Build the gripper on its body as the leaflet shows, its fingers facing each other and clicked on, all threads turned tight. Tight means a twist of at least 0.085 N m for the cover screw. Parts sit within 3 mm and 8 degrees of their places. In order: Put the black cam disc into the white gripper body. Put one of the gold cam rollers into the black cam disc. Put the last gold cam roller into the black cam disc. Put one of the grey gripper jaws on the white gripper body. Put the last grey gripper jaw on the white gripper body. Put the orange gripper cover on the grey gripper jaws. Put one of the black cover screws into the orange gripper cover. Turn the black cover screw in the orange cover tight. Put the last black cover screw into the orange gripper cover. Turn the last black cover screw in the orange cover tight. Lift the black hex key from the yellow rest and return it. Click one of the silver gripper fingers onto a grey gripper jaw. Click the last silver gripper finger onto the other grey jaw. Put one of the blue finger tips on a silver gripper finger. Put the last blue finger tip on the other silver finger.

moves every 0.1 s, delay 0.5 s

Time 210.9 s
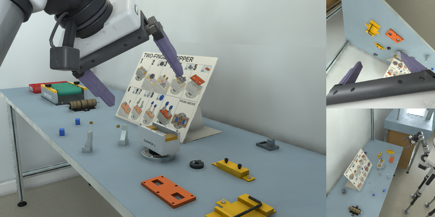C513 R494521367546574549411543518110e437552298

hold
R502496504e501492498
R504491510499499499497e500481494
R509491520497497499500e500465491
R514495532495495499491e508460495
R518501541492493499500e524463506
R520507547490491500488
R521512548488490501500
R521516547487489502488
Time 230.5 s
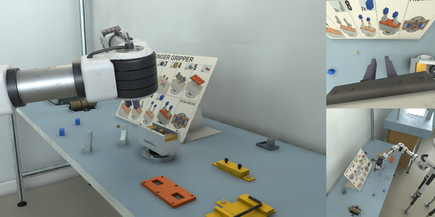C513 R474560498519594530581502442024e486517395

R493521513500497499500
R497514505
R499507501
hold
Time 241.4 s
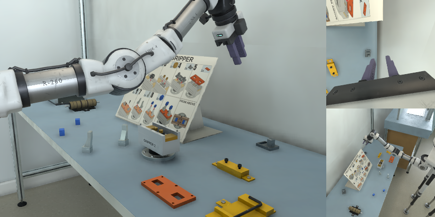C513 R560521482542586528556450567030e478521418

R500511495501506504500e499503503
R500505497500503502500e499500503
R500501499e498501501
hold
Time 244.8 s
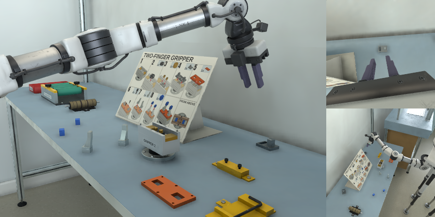C513 R567538468537591520567489426030e459509440

R500500499
R500500498
R500500496 B501502501
R501500494 B502503502
R501500493 B503504503
R501501491500501500500 B503504503
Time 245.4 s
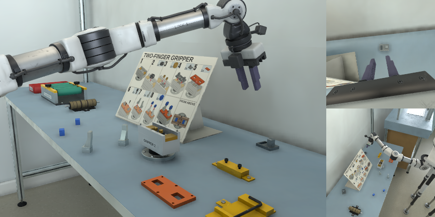C513 R566539469535591519566490425030e459508440

R501500488 B504505503
R501500487500501500500 B504506503
R502500485 B505507504
R502500483500501500500 B506507505
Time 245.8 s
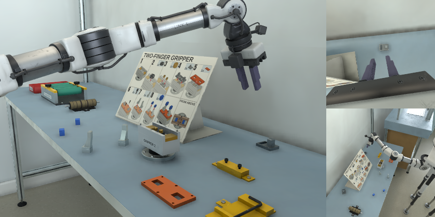C513 R566539469535591520566491425030e458508442

R501500481 B506508506
R501501481500501500500 B507509506
R501500479500502500500e500496500 B507510506
R502499477 B508510506
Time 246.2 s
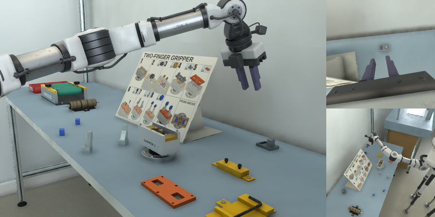C513 R566539469535591520566491425030e458509445

R503500475500502500500 B508511507
R502501474 B508511507
R502501474499501500500 B509512508
R502500472499502500500 B509512508
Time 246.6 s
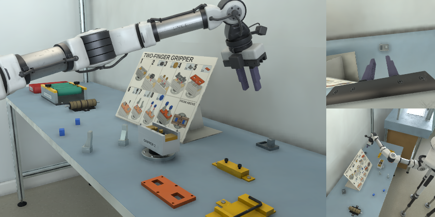C513 R566539469535591520566491425030e457509452

R503500471 B510513509
R503501470500502500500e504497496 B510513509
R503500469500502500500e504495495 B510514509
R502500469500502500500 B510514509
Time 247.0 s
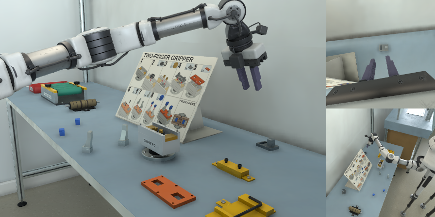C513 R566539468536591520566491425030e457508459

R502500468500502500500 B510514509
R502499468500502500500 B511514509
R503500467500502501500 B511515509
R503500467500502500500 B511515509
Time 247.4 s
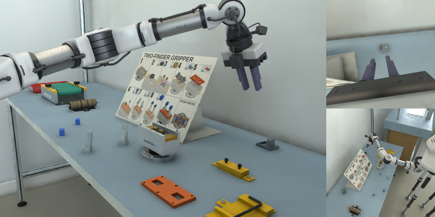C513 R566539469536591520566490425030e457508467

R503500467500502500500e507497492 B511515510
R502500468500502500500e508496492 B511515510
R503500467500502500500e508496491 B511515510
R503500468499502500500 B510515509
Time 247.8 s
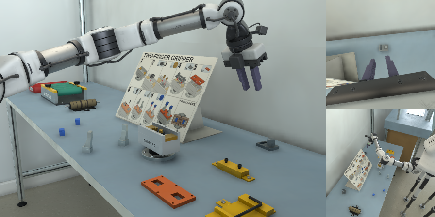C513 R566539468536591520566491425030e458507474

R502500468499502500500 B510514509
R502500468500502500500 B510514509
R502500469500502500500 B511514509
R503501470e509497490 B510514509
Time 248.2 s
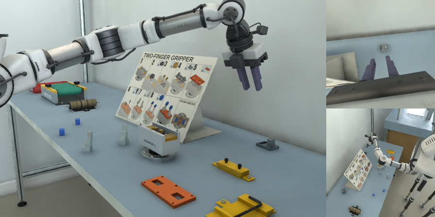C513 R566539468536591520566491425030e460506482

R503500471500502500500e510496489 B510513509
R502500471e510497489 B509512508
R502500472500502500500e509498490 B509512508
R502500474 B509512507
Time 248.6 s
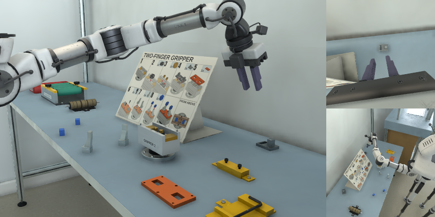C513 R566539468536591520566490425030e462506488

R502499475500502500500 B509512507
R502500476 B508511507
R502501478 B507510507
R501500479500501500500 B507509506
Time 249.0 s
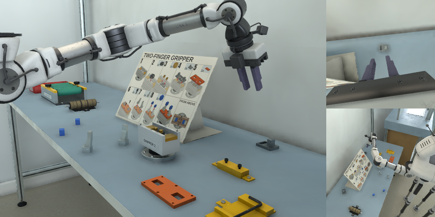C513 R566539468536591520566491425030e464505494

R501500480 B507509506
R502500482500501500500 B506508505
R502500485499501500500e504497493 B505507505
R501499486 B505506504
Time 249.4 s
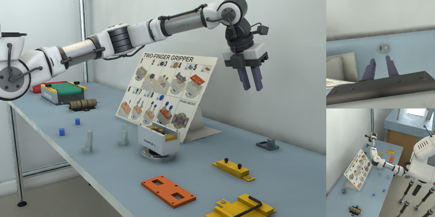C513 R566539468536591520566491425030e466505498

R501499488500501500500 B504506504
R501500489 B504505503
R501500491 B503504502
R500500493 B502503502
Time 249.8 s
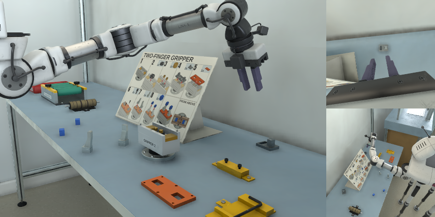C513 R566539468536591520566491425030e468505501

R500501495 B501502502
R500500497500501500500
hold
hold
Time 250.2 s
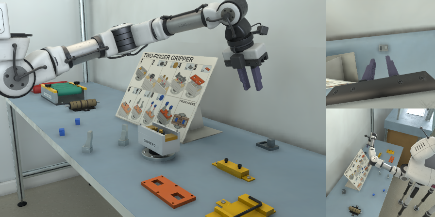C513 R566539469536591520566491425030e468504503

hold
R501500500
R507500500500501500500
R515502501499502500500
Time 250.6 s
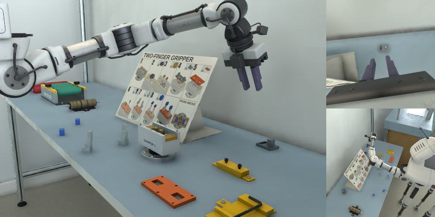C513 R565539468536591520566491425030e469504504

R524513501496505500500
R529526501494507500500
R529540501496508500500
R525547501500508500500e510524491
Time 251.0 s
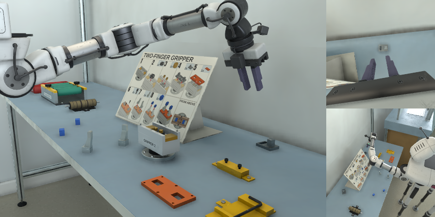C513 R566539468536591520565491425030e469504504

R519550502506508502500e512520486
R512548503510506503500e511516485
R507541502510504503500
R503531502507502502500
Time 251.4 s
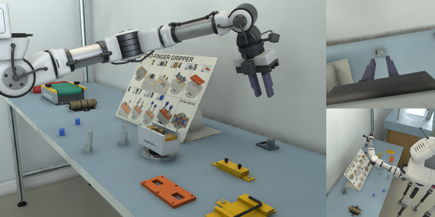C513 R574544469536592513561487422030e473509500

R501519501
R500510500501501500500
hold
hold
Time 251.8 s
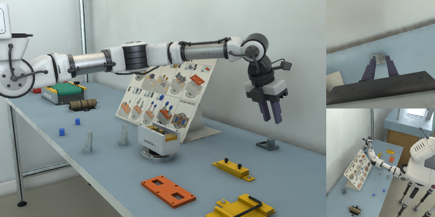C513 R582564469535593515553494415030e478518495

R500500500
hold
R500501500
R500505500
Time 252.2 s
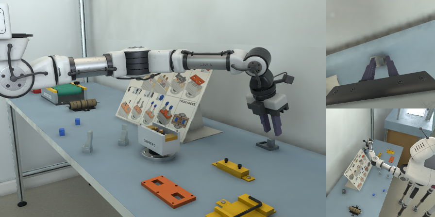C513 R583573470533592520551500414030e479522493

R499511499500501500500
R499516499
R499517500
R500515500
R500511500
R500505500
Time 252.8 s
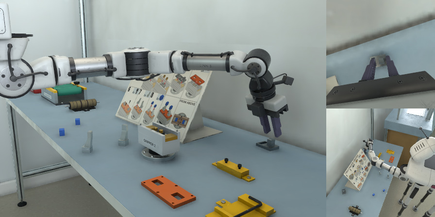C513 R583574470533592519551500414030e479522493

R500502500
hold
R500500500500500500470
hold
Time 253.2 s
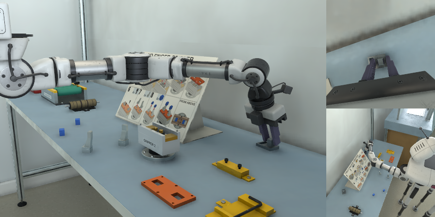C513 R583581470534592519550500413030e479526493

hold
hold
hold
hold
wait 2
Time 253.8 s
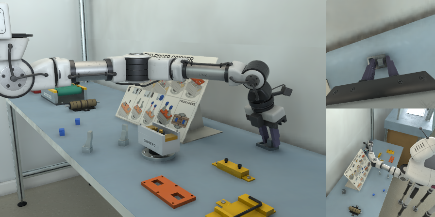C513 R583582470534592519550500413030e479527494

R499491499e499493501
R497481498499500500500e498488503
R488469496497500499500e491483514
R478464493494500498500
R468465490492500498500
R462470487491500499500
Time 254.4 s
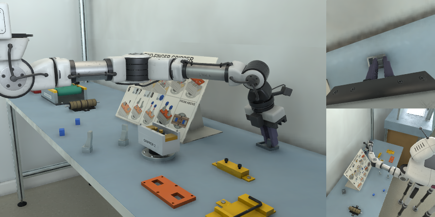C513 R583582470534592519550500413016e479526493

R460478487491500500500e476492530
R462482488493500500500
R463486489495500500500
R462488489497499501500
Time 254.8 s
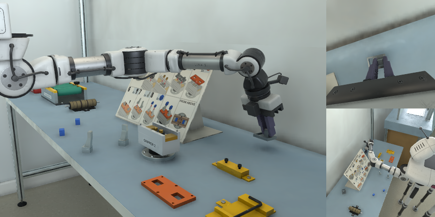C513 R578571468535592515550496413016e476521499

R457489488498499502500
R451489486498498502500e481493517
R446491485e479491517
R444493485500498502500e481492515
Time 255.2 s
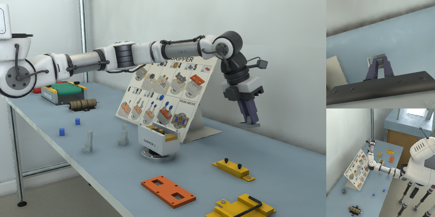C513 R563561463537593505550485414016e466518511

R443495486503497503500e486489509
R444497487507496503500e491484504
R445501488511496502500e496481499
R448504489512497501500e501479493
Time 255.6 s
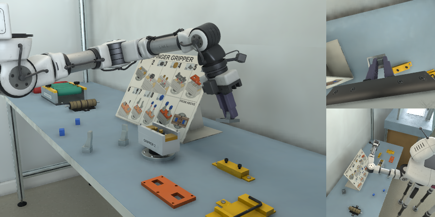C513 R546556458536593502551483416016e459516518

R458508491510497501500
R470511493506498501500
R483510496
R491507498
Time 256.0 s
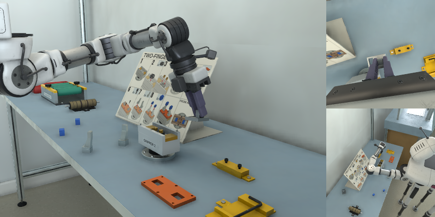C513 R523554452533594508555487417016e452511522

R497504499
R499502499501500500500
R500500500
hold
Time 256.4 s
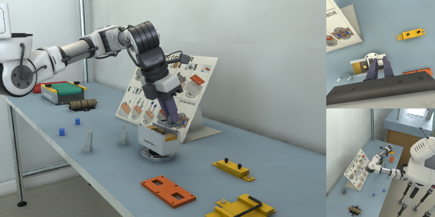C513 R507557449532592521558498418016e453506520

hold
R500502501
R500506503
R499508503500501500500
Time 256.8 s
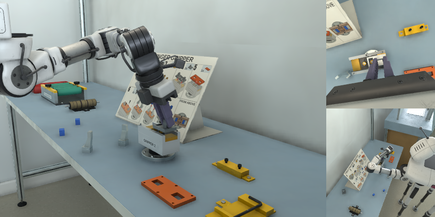C513 R504560448532592522558500419016e453506520

R499507501
R500507500
R500506500
R500503500
